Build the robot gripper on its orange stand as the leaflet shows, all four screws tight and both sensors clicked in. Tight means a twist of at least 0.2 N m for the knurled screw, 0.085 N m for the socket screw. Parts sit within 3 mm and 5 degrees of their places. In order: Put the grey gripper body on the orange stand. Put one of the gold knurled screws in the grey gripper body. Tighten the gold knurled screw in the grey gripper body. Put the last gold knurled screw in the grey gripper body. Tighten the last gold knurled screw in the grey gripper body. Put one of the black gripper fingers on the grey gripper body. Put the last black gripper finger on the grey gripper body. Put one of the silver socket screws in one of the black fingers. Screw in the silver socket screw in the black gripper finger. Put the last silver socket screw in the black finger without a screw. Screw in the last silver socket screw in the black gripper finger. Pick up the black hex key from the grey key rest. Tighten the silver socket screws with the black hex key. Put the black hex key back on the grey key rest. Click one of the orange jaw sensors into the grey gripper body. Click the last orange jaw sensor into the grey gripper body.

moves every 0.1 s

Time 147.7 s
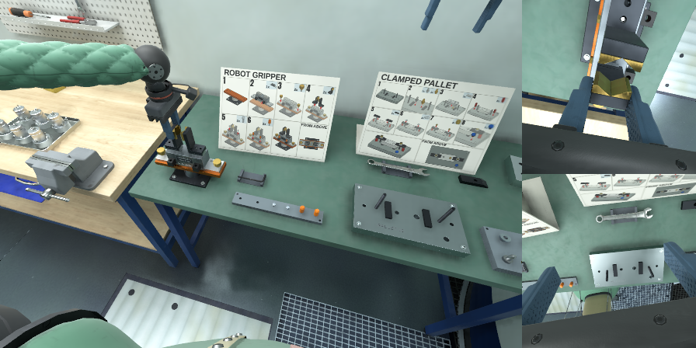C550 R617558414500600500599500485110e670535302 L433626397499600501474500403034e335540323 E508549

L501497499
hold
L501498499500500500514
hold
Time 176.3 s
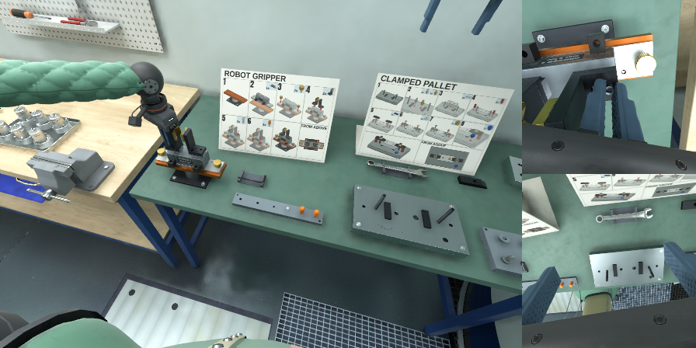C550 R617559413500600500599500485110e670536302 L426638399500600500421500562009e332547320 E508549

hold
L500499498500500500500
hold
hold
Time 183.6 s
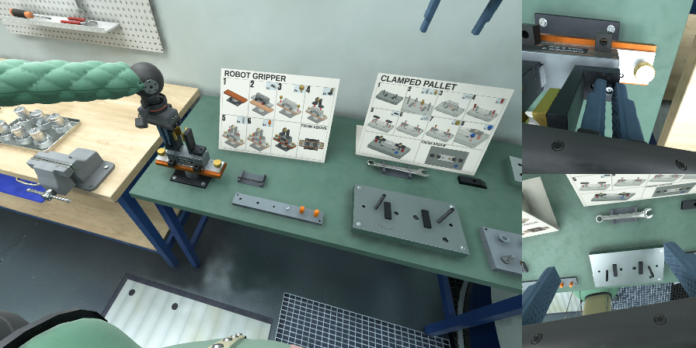C550 R617559414500600500599500485110e670535302 L426638399500600500412500547009e333547320 E508549

L501498499500531499500
hold
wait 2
L501498499500500500515
L501498499500500500505e506497508
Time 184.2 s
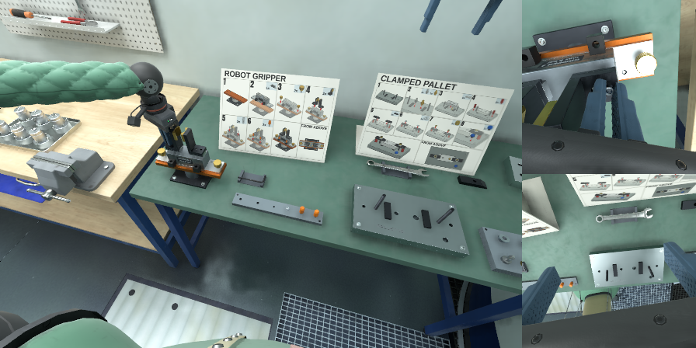C550 R617559414500600500599500485110e670535302 L426638399500600499422501563009e332547320 E508549

hold
hold
L500499498500496500500
L500499498500478500500
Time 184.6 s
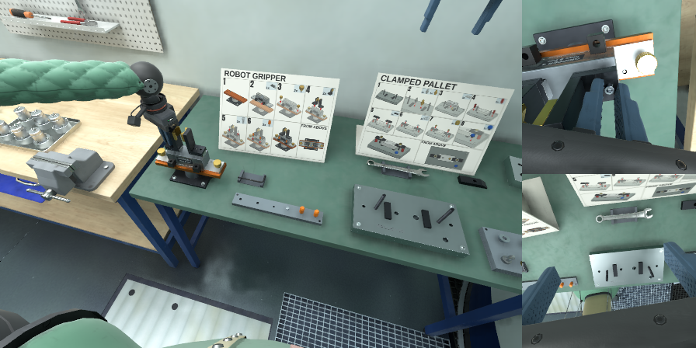C550 R617559414500600500599500485110e670535302 L426638399501600499421501561014e332546320 E508549

L500499498500458501500
L500498499500448501500e507501509
L501498499501448500500
L501498499501448500500
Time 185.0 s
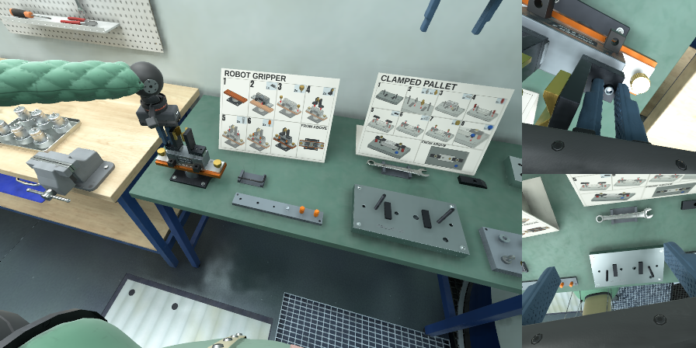C550 R617559413500600500599500485110e670535302 L426638399500600500400500495014e332547320 E508549

L500499498500447500500e504501506
L500498499500447500500
L501498499500448500500
Re494503508 L500499499500448500500e506502508
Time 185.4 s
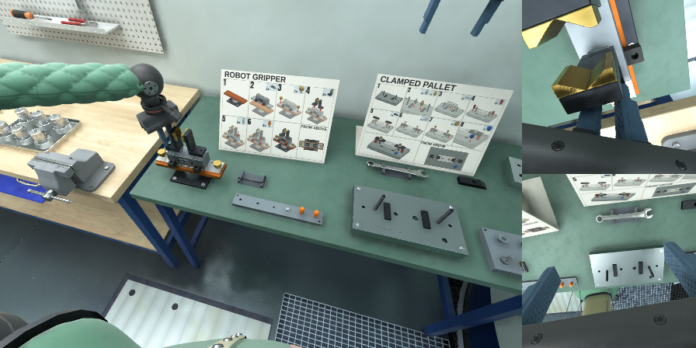C550 R617560413500600500599500485110e670536302 L426639399500600500435500424014e332549320 E508549

L500498499500448500500
L501498499500447500500e506501508
L501498499500447500500
L501498499500447500500
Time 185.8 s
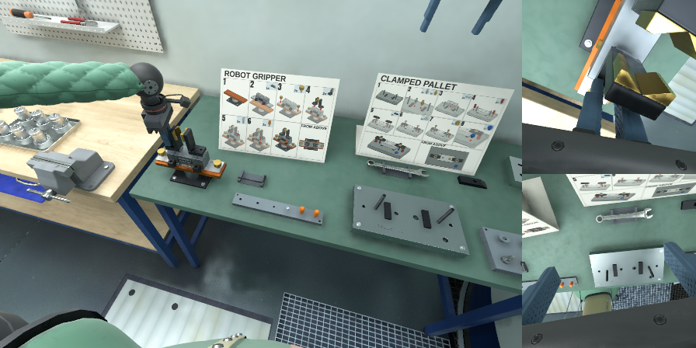C550 R617559414500600500599500485110e670535302 L426638399500600501509501400014e332548320 E508549

L500499498500448500500e505501507
Re494504509 L500499498500447500500
L500498499500447500500
L500499499499446500500e506502508
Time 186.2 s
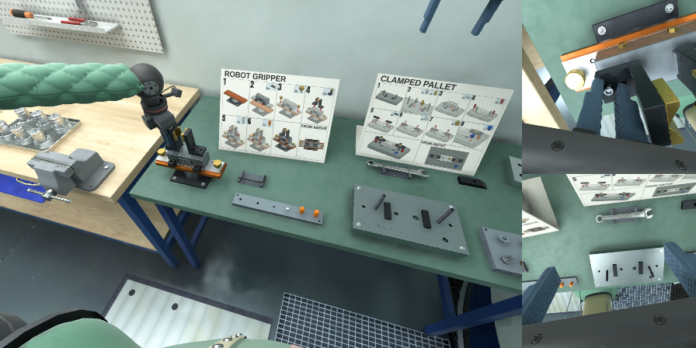C550 R617559413500600500599500485110e670536302 L426638399500600500577500436014e332549319 E508549

L501498499500447500500
L501498499500447500500
L500498498500448500500e504502506
L500498499500447500500
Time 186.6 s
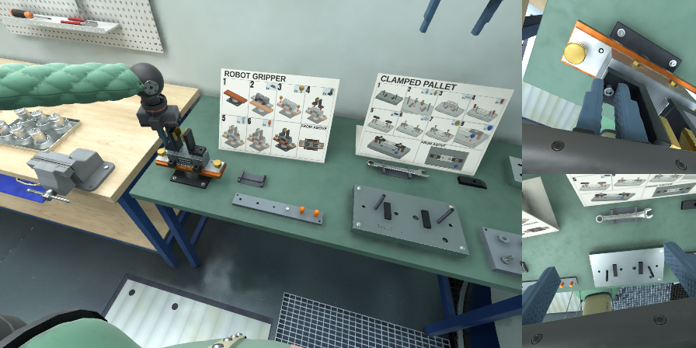C550 R617560413500600500599500485110e670536302 L425638399500600500599500511014e332550319 E508549

L501499498500447500500e506500507
L501499498500446500500
L501497499500446500500
L500498499500448500500e505502507
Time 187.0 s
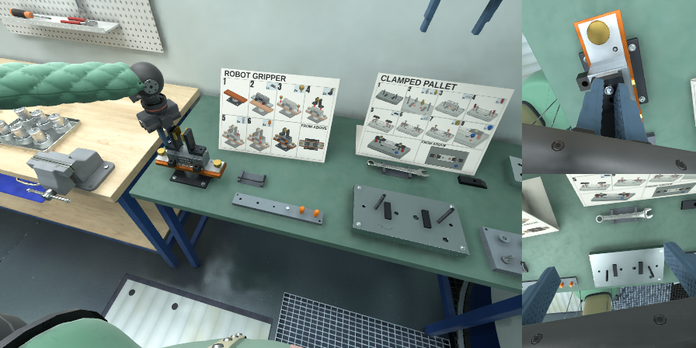C550 R617559414500600500599500485110e670536302 L426638399500600500561500579014e332550319 E508549

L500499499500448500500
Re495501506 L501498499500448500500e506501508
L501499498500450500500
L501498499500470500500
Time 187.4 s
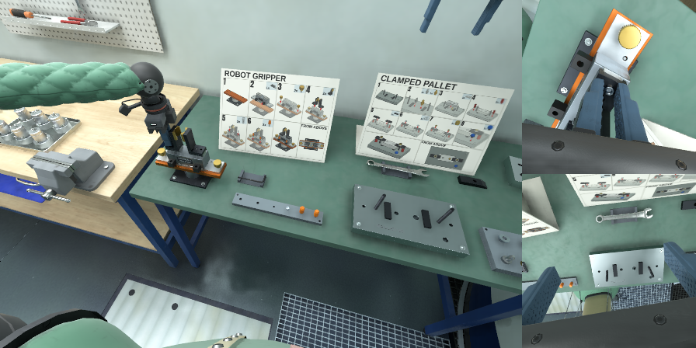C550 R617559413500600500599500485110e670535302 L426638399500600499489501599014e332550319 E508549

L500498499500488500500
hold
L500498498501501500487
hold
